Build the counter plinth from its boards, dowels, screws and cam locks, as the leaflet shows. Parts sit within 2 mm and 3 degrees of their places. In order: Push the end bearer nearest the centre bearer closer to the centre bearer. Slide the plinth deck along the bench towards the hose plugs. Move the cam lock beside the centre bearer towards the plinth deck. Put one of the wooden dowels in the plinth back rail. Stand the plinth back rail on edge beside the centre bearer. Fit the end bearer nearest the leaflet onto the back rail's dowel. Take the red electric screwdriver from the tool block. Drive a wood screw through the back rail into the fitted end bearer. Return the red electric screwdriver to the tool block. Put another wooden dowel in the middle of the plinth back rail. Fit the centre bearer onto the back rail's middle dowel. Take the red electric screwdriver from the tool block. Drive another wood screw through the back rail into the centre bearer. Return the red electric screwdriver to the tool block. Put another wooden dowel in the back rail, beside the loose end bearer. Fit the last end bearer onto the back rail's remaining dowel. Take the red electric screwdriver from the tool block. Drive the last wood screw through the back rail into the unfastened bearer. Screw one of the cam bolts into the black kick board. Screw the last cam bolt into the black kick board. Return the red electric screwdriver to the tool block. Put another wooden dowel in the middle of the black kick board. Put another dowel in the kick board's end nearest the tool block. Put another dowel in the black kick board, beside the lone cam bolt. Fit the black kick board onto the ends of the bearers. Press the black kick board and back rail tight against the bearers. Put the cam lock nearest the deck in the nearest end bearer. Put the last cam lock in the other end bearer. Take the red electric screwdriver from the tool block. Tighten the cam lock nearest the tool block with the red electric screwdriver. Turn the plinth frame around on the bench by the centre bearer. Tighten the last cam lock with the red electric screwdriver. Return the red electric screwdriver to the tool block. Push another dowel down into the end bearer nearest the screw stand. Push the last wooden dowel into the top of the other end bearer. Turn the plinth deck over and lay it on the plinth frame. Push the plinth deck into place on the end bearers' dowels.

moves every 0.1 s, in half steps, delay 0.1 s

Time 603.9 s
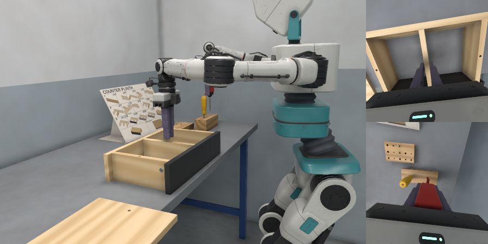C512 R538558689500600499548501588042e609513681 L485577529500600500546500589017e526512466

hold
hold
hold
R497498497
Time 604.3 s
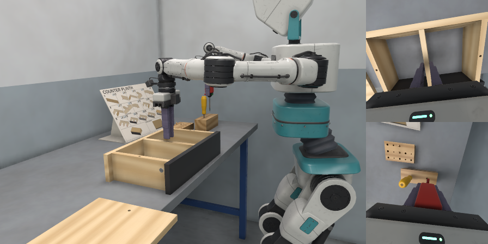C512 R538558689500600500547500588042e609513681 L485577529500600500546500589017e526512466

hold
hold
hold
R500508500
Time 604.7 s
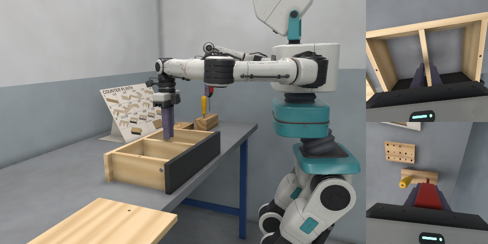C512 R537558689500600500547500588042e609514681 L485577529500600500546500589017e526512466

R500520503503500500500
R500520503
R500510500500500500500
R501502499
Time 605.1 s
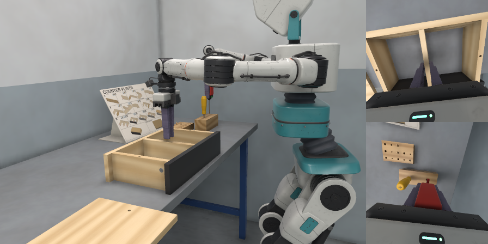C512 R537562689500600501547499588042e609514682 L485577529500600500546500589017e526512466

R500500500
hold
hold
R501502499
R501506499
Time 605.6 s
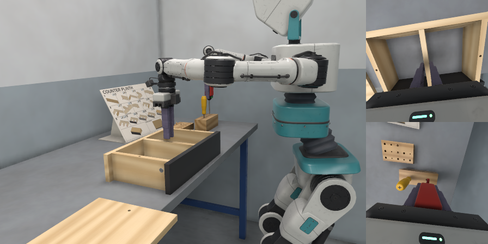C512 R537563689500600500547500588042e609515682 L485577529500600500546500589017e526512466

R500508500
R499506499
R500506500
R500506500
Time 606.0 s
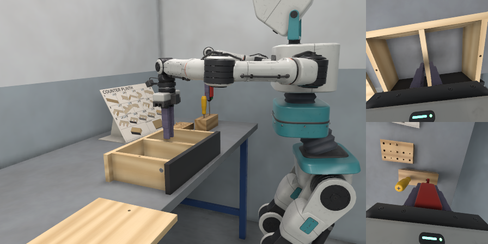C512 R537565689500600500547500588042e610515682 L485577529500600500546500589017e526512466

hold
hold
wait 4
R501498501
hold
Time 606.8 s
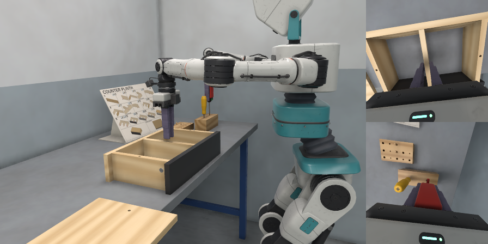C512 R537566689500600500547500588042e610515682 L485577529500600500546500589017e526512466

hold
hold
R501520499
R501542499
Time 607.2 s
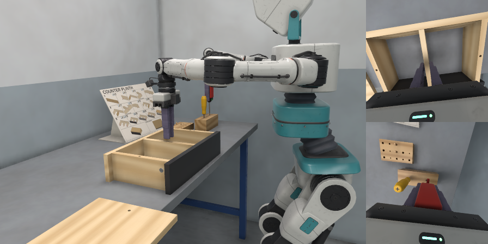C512 R537566689500600500547500588042e610515682 L485577529500600500546500589017e526512466

R500552500
R500548500
R500536500
R500524500500500500524
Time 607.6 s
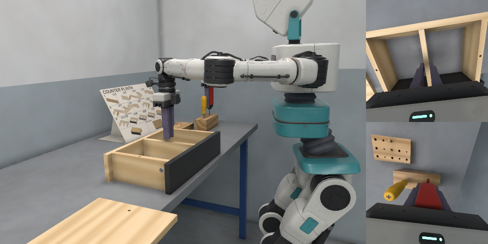C512 R537577689500600500547500588042e612518682 L485577529500600500546500589017e526512466

hold
R500502500
hold
hold
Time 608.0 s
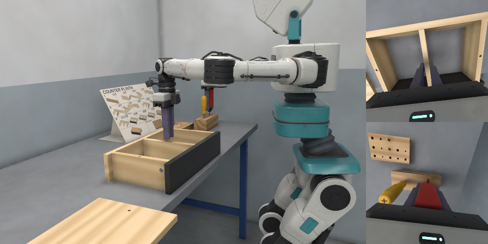C512 R537580689500600500547500588050e612519682 L485577529500600500546500589017e526512466

hold
hold
hold
R500464500
R500430500
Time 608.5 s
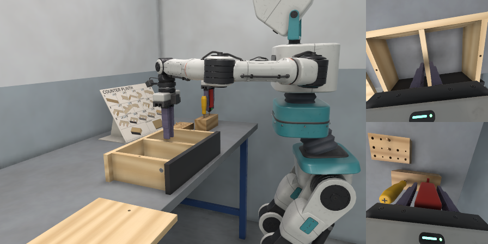C512 R537577690500600500547500588066e612518682 L485577529500600500546500589017e526512466

R501416499
R501418499
R500420500
R497420500
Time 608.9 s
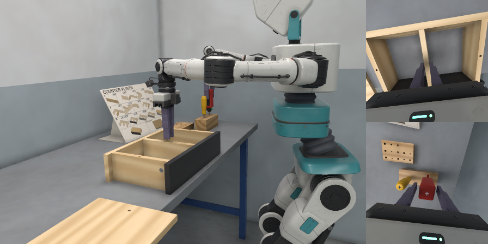C512 R538560689500600500547500588066e610515682 L485577528500600500546500589017e526512466

R494418497e477470491
R486424491500502500460e470456490
R456454476500508500460e455454483
R424488460501512499460e434456473
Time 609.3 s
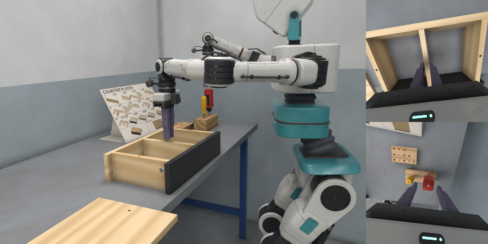C512 R535544688500600500548500588066e604508680 L485577529500600500546500589017e526512466

R411512456501516499500
R414528456501516501469
R428552462500516503500
R436572467499516501500
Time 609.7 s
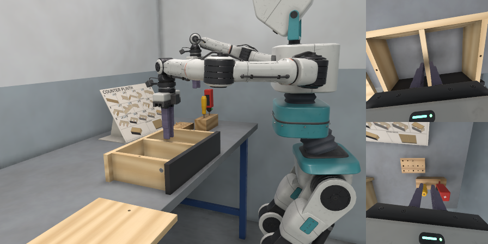C512 R517547678501600501558499581024e589503673 L485577528500600500546500589017e526512466

R445584473499516501500
R452590474501516501500
R455590477501514501500
R455588477500514503500
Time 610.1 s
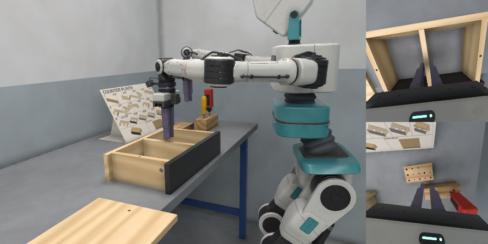C512 R505566672501600500568499574020e580509668 L485577529500600500546500589017e526512466

R455588477499514501500
R459582479500514500500
R475552486501508501500
R490516496
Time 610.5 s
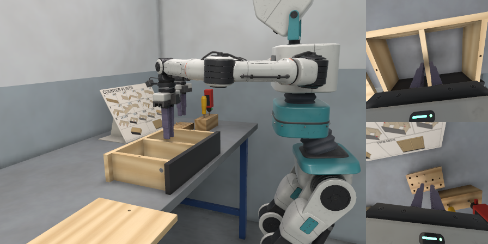C512 R496585667501600500575499566020e570518660 L484577528500600500546500589017e526512466

hold
hold
hold
hold
R500518500
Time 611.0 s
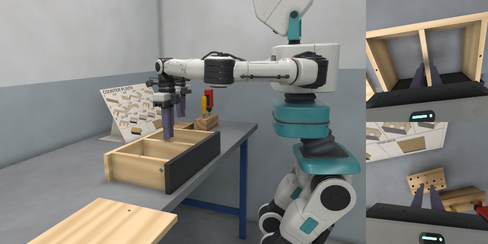C512 R495585667500600500575500566020e570518661 L485577528500600500546500589017e526512466

R497534500
R497536500
R500530500
R500522500
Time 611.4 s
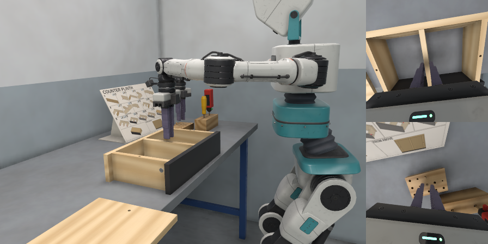C512 R495590667500600500575500566020e570520660 L485577529500600500546500589017e526512466

R500518500
R499518499
R500516500
R500508500
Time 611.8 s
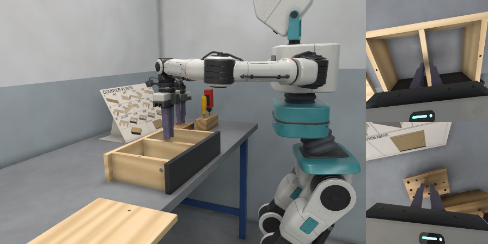C512 R495595667500600500575500566020e569522659 L485577528500600500546500589017e526512466

hold
R500500500500500500480
hold
hold
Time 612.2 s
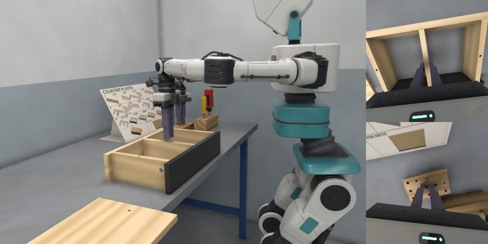C512 R495596667500600500575500566015e569523659 L485577528500600500546500589017e526512466

hold
hold
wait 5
R500486500 L524480476500494500500
R500470500 L550460451500490500500
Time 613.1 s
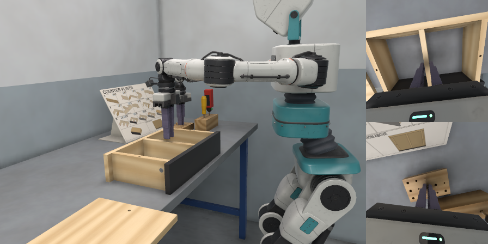C512 R495596667500600500575500566006e569523659 L485577528500600500546500589017e526512466

R501452499 L558452439500490500500
R501442496 L560454441500488500500
R501430482 L558454442500488500500
R504422462 L560454441499488499500
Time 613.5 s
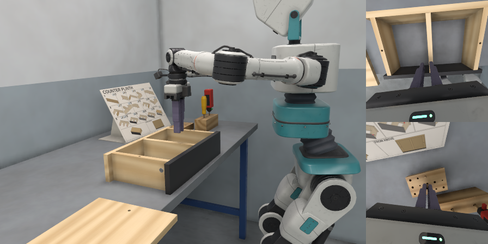C512 R495587666500600500575500566006e570519660 L496568517499600500538500592017e532509451

R507430439500494500500 L560454441500488497500
R509446421499488499500 L558454442500488497500
R510468405499478499500 L558454442500488497500
R510488397499468499500 L558454442499488499500e548482452
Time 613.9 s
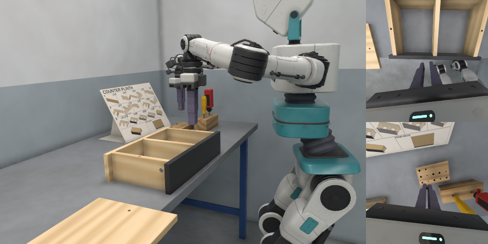C512 R497572654500600500572500570006e571512661 L509558504499600500530500595017e541506438

R512498395499464499500 L560454441499490499500
R512502395499464499500 L557456446500490497500
R510502394500464500500e482494479 L534474466
R510502394500464500500 L511492489499498499500
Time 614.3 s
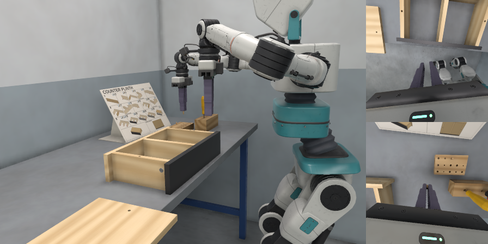C512 R499570631500600500552500586006e568512658 L522548492499600501522500598017e553504427

R510500394499464499500
R510500394497464500500
R512500395499464501500
R512500395500464500500 L500500500
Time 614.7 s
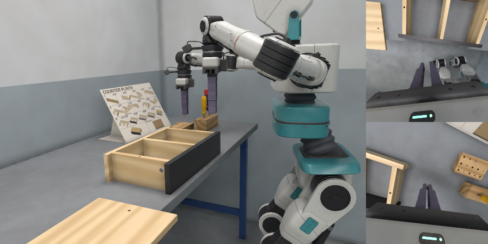C512 R502570605500600500523500597006e561511649 L523547491500600500521500598017e554504426

R510500394499464499500
R510500394499468499500
R512500395500478500500
R510500402499490501500
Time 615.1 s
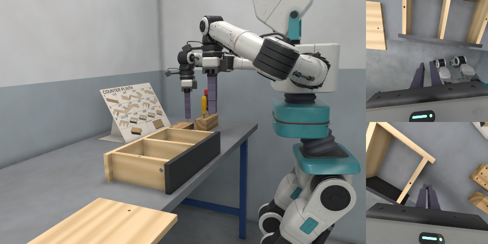C512 R504570584501600500500500600006e555511639 L523547491500600500521500598017e554504426

R506500441499496501500
R501500482
hold
R499500501
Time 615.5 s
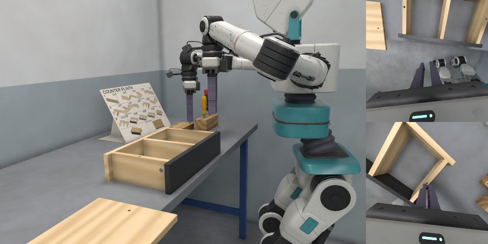C512 R506570571500600500494500600006e551511630 L523547491500600500521500598017e554504426

R500502500
R499512499
R499524499
R500522500
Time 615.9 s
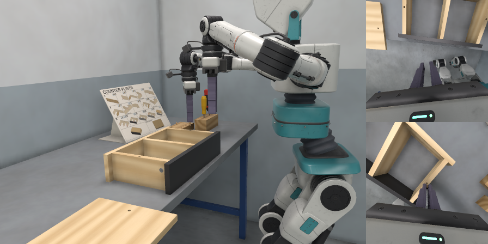C512 R506572571500600500494500600006e551512630 L523547491500600500521500598017e554504426

R500514500
hold
R500502500
hold
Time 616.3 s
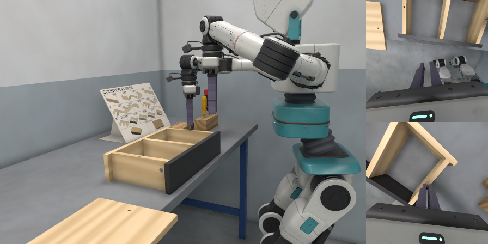C512 R506575571500600500494500600006e551513630 L523547491500600500521500598017e554504426

hold
R500504500
R499506501
R499508501
R500508500
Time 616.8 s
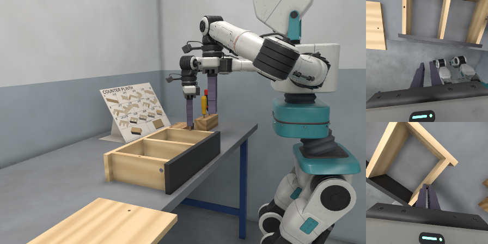C512 R506576571500600500494500600006e551513630 L523547491500600500521500598017e554504426

R501508501
R501506501
R500504503
hold
hold
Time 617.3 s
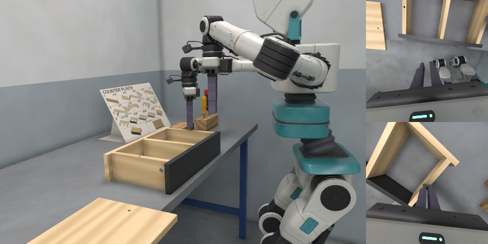C512 R506577571500600500494500600006e551514631 L523547490500600500521500598017e554504426

R500508503
R500510503
R500512503
R501514501
R501510501
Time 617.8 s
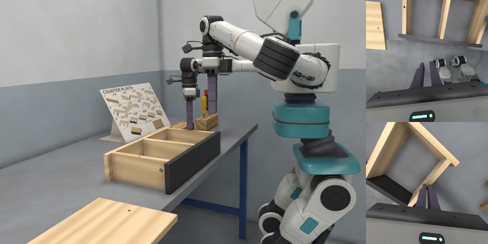C512 R506578571499600500494500600006e551515631 L523547490500600500521500598017e554504426

R500506503500500497514
R500504503
hold
hold
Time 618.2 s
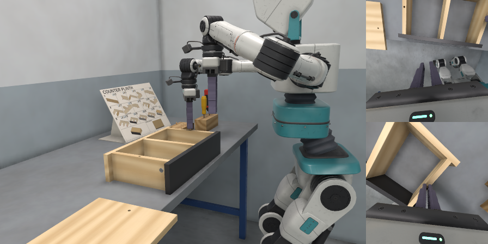C512 R506578571500600499494501600006e551515630 L523547490500600500521500598017e554504426

hold
hold
R501498499
R501488499
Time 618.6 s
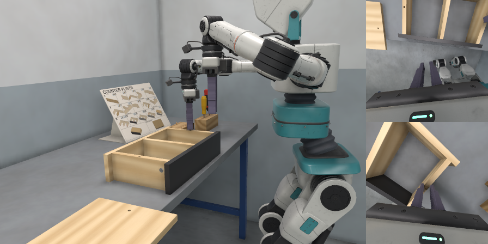C512 R506579571501600500495500600020e551515630 L523547491500600500521500598017e554504426

R501476499
R500472500
R500474500
R500484500
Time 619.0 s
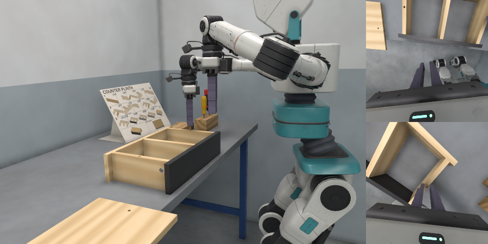C512 R506574571501600500495500600020e551513630 L523547491500600500521500598017e554504426

R500494500
hold
R500500500500500500480
hold
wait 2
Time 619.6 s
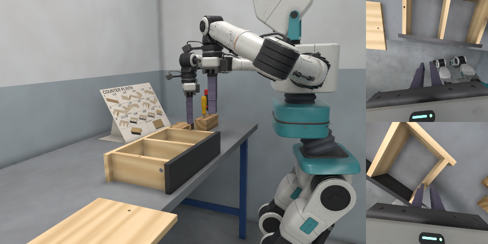C512 R506573571501600500494500600020e551512630 L523547491500600500521500598017e554504426

hold
hold
hold
R500506500
R500512500
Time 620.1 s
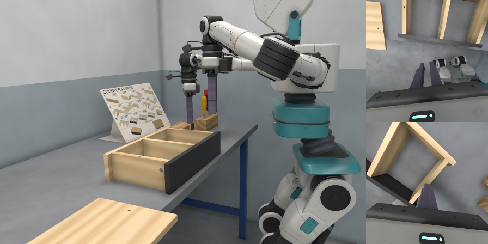C512 R506573571501600500494500600000e551512630 L523547491500600500521500598017e554504426

R500516500
R500514500
R499512499
R499514499
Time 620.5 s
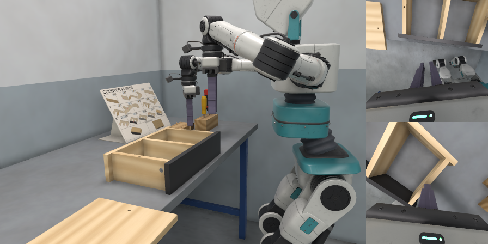C512 R506575571501600500495500600000e551513630 L523547491500600500521500598017e554504426

R499518501
R500520500
R500522500
R500524500
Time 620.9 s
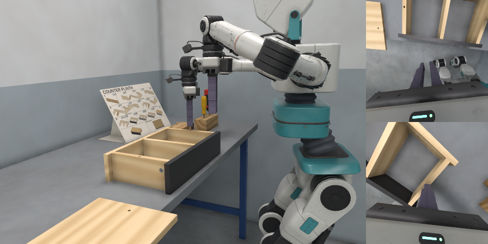C512 R506576571500600500495500600000e551514630 L523547491500600500521500598017e554504426

R500526500500500500500
R499526501
R499524501
hold
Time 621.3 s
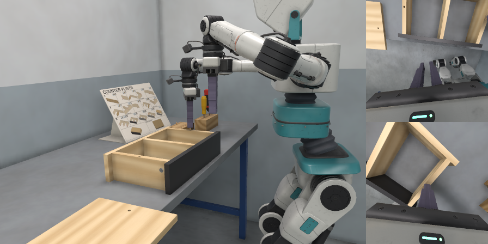C512 R506578571500600500494500600000e551515631 L524547491500600500521500598017e554504426

R499522499
hold
R499520499
R499510499
R499496499
R499468499
R499440507501502501520
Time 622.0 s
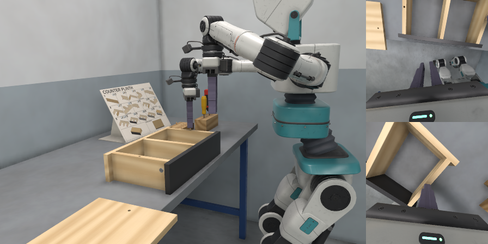C512 R506577571500600500495500600000e551513630 L523547491500600500521500598017e554504426

R493446535503508506500
R487470566503516508500
R483496588504522513500
R480512599506526514500
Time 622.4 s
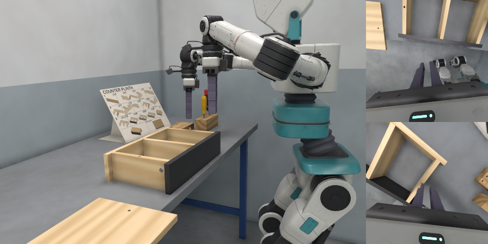C512 R504568578497600501501499600020e554509635 L523547490500600500521500598017e554504426

R481520603506526514500
R480520605508526514500
R480520605508526514500
R481520603506526514500
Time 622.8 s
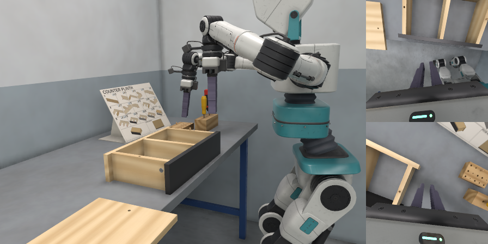C512 R500571601486599508521495598020e561510649 L523547491500600500521500598017e554504426

R481518603506526514500
R481518606507526516500
R483518605507526516500
R481518603507526516500
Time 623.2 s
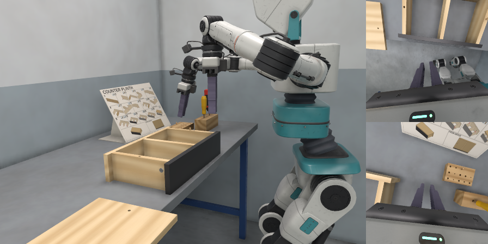C512 R495576627477596517543495590020e571513662 L523547491500600500521500598017e554504426

R481520603508526514500
R483520605508526514500
R481518606507526516500
R481516606507526516500
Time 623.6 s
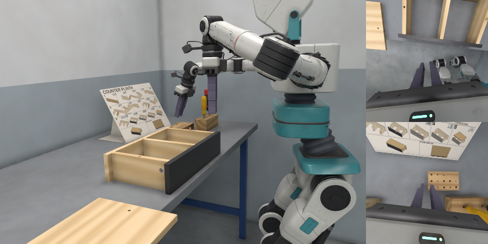C512 R491580650471592527561496579020e578516667 L523547491500600500521500598017e554504426

R483516605507526516500
R485516596506524514500
R491512559503514508500
R496504518503504503500
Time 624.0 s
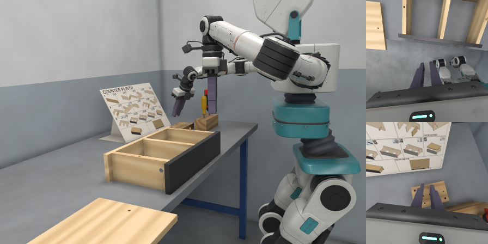C512 R487583670467587536573500568020e580518669 L523547491500600500521500598017e554504426

hold
R500498497
hold
hold
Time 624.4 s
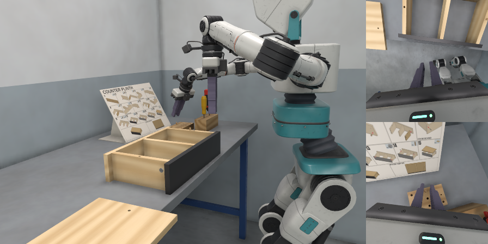C512 R487583672467587538575500566020e580519669 L523547491500600500521500598017e554504426

R500518500e499500499
R500534500
R501536499
R501530499
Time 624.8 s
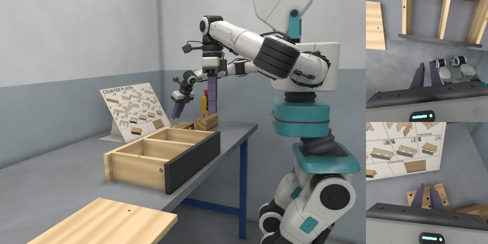C512 R487588672467587538575500566020e580519669 L523547491500600500521500598017e554503426

R500522500
R500518500
R500516500
R500516500
